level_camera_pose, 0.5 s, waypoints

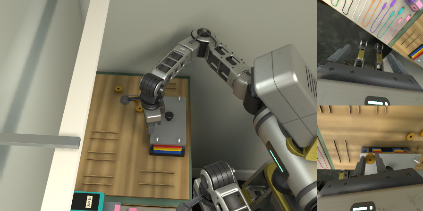R 16 1152 882, 0 100 0, -21 0 98, 28. L 164 1028 487, 0 100 0, -31 0 95, 110. Base. Camera 2103, 3 76 65, 100 -4 0
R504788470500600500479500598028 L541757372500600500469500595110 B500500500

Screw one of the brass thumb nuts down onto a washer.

R510783465500600500452500588000
